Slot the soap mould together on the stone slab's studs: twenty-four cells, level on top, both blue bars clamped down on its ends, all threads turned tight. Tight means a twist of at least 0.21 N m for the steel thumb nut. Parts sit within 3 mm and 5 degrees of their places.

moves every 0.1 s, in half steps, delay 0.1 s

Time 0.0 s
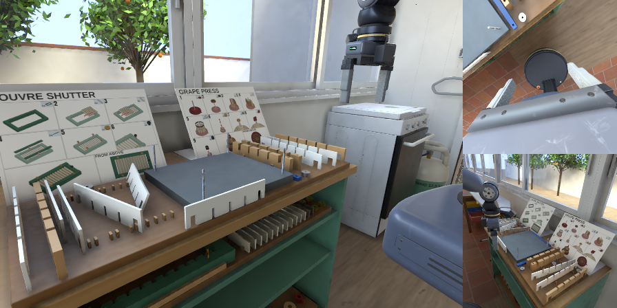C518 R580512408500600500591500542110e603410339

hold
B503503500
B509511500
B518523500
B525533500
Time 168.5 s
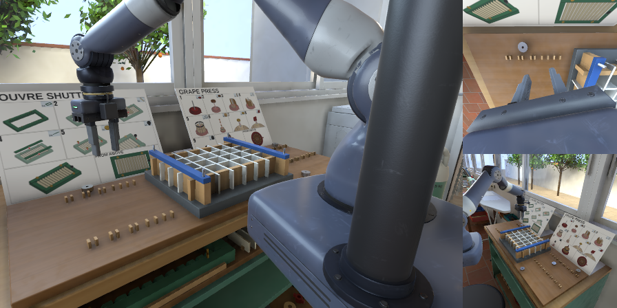C518 R418547405500600500551500586040e485454373

R448572501499490502500
R475580501501494503500
R492566498
R498542499
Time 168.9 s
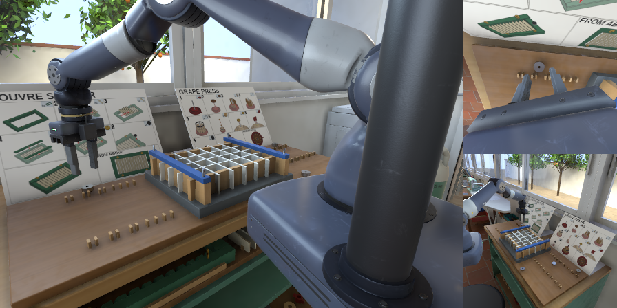C518 R408561405500600500545500589040e479467374

R503518499
hold
hold
hold
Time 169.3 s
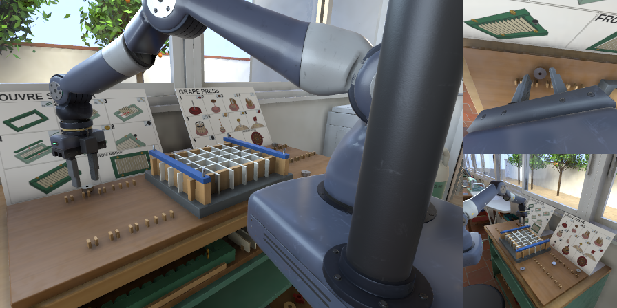C518 R407567405499600500545500590040e477470375

R503510499
R504522500
R503526499
R503520499
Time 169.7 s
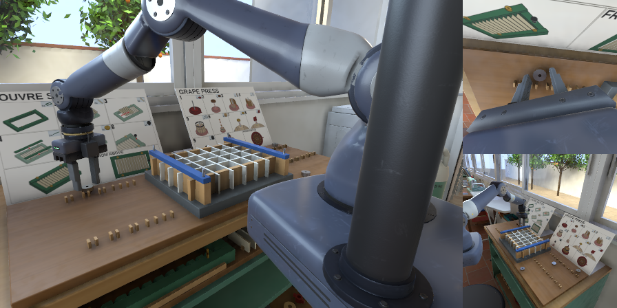C518 R408571405499600500545500589040e477472375

R503512499
hold
hold
R503496499500500500460
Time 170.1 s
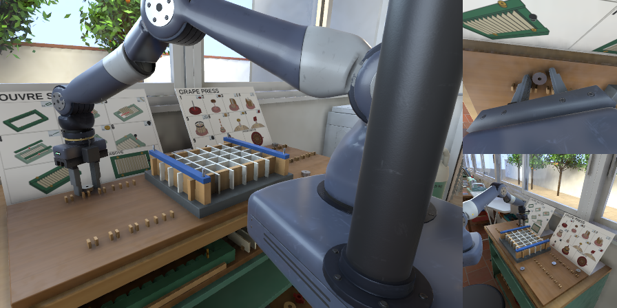C518 R408573405499600500545500589040e476473375

hold
hold
hold
hold
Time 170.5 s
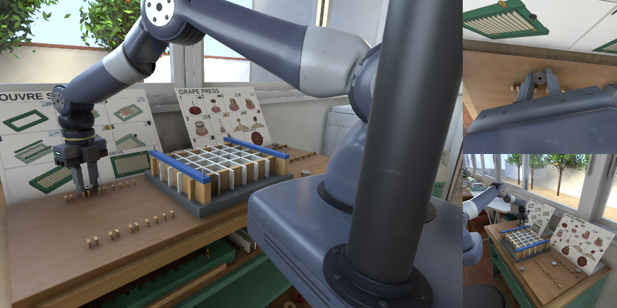C518 R408572405500600500545500589027e477473375

hold
R501466498
R501432498
R503406499
R511400496500494500500
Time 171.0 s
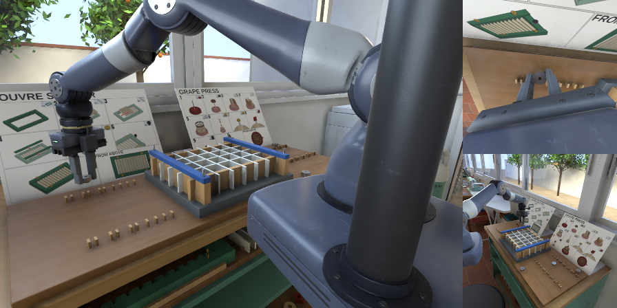C518 R408563405499600500545500589027e478469374

R534402490500478500500
R560420483499462497500
R584446475499446497500
R598476469500434500500
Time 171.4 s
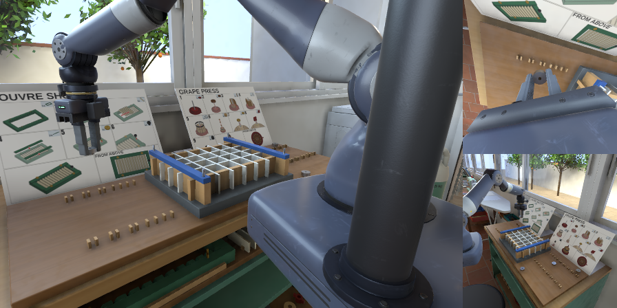C518 R419544402500600500519500598027e489447370

R605492468500430500500
R608496467500428500500
R606498466499428497500
R606498466499428497500
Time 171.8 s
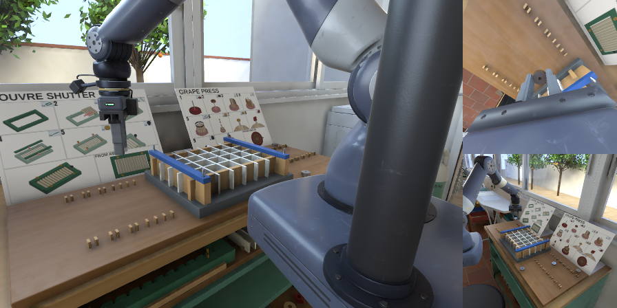C518 R441543394499600500466500594027e502432366

R605498468500428500500
R605498468500430500500
R604498467501430498500
R603498469500430500500
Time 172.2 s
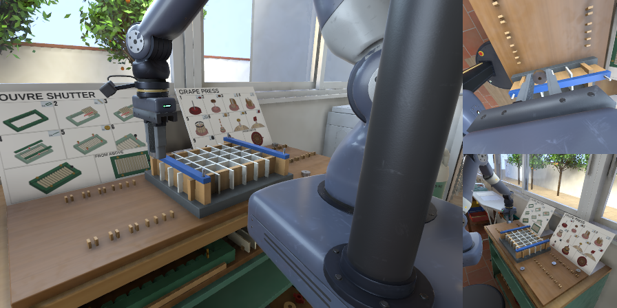C518 R464543387499600500423499564027e516422361

R603498469498430499500
R595500471498436499500
R569508478501452498500
R544514488501470498500
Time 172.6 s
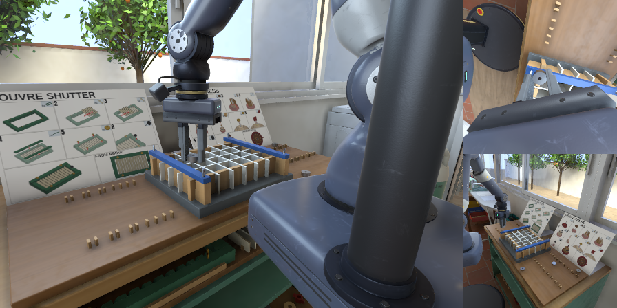C518 R483544381499600500403499523027e527416357

R521512495500486500500
hold
hold
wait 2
R502500501
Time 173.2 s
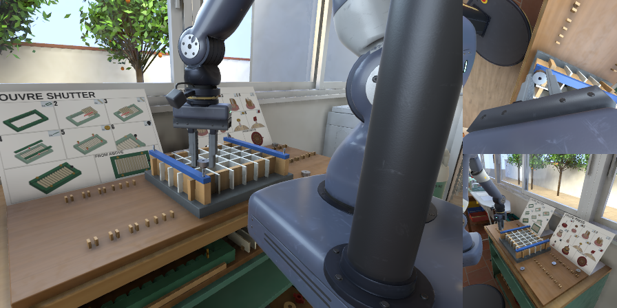C518 R485545380499600500401499516027e527416357

R499504502
R499508502
R502508501
R503508499
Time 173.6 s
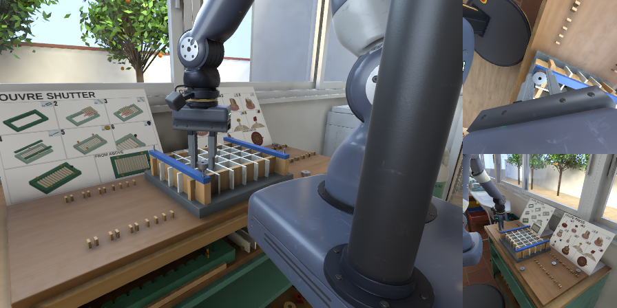C518 R485547381500600500401500517027e526417358

R502508501
R502508501
R502508501
R503510499
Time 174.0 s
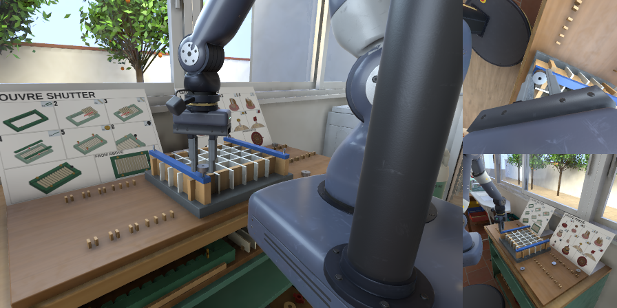C518 R485549381499600500401499517027e524418359

R501510498
R500506500
R502498501
hold
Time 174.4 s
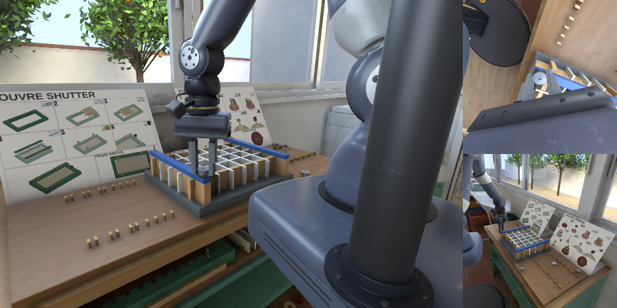C518 R485550381500600500401500517027e523418360

hold
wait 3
R500498500500544500500
R500498500500590500500
R500498500500606500500
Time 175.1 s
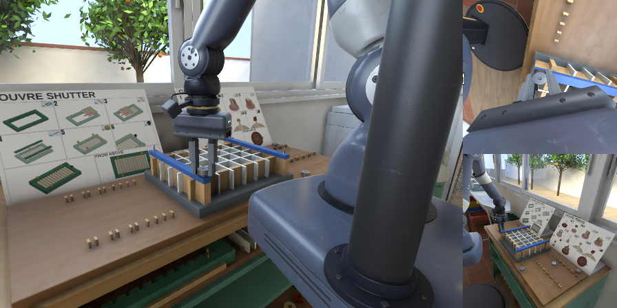C518 R485550381500600500412500547027e523418360

R500498500500606500500
R500498500500606500500
R500498500500608500500
R500498500499608502500
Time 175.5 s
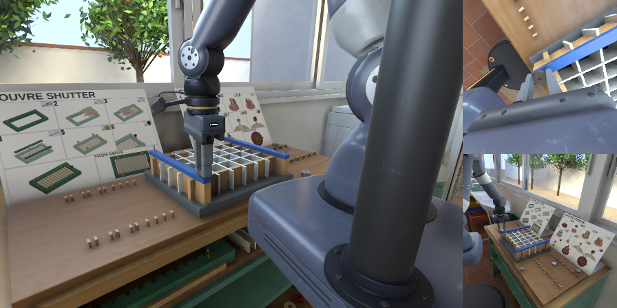C518 R485550381500600500463500593027e523418360

R500498500499608502500
R500498500500608500500
R500498500500608500500
R500498500499606502500
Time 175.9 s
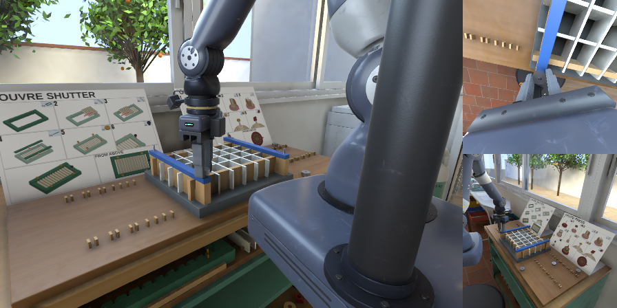C518 R485550381500600500543500590027e523418360

R500498500499606502500
R500498500499608502500
R500498500499608502500
R500498500500608500500
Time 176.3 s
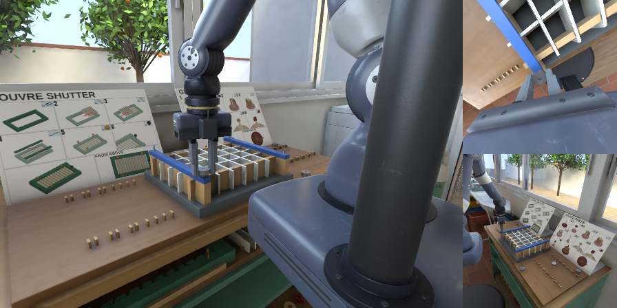C518 R485550381500600500595500532027e523418360

R500498500500606500500
R500498500499606502500
R500498500499608502500
R500498500500606500500
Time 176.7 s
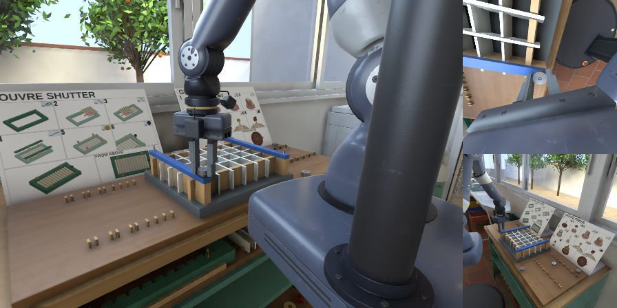C518 R485550381500600500584500445027e523418360

R500498500500608500500
R500498500500608500500
R500498500500608500500
R500498500500608500500
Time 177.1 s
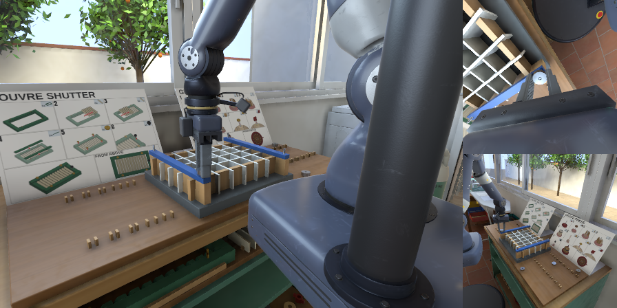C518 R485550381500600500528500404027e523418360

R500498500500600500500
R500498500500562500500
R500498500500522500510
R500498500500504500507
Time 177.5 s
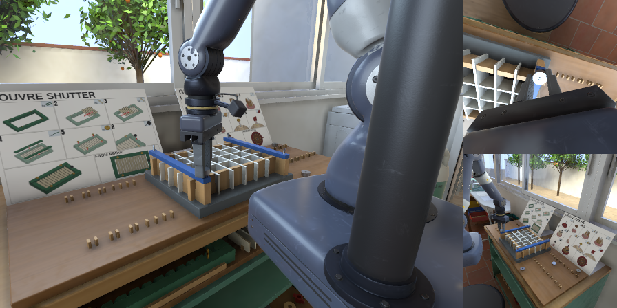C518 R485550381500600500470500405027e523418360

hold
hold
R503498499500492500500
R503498499500454500500
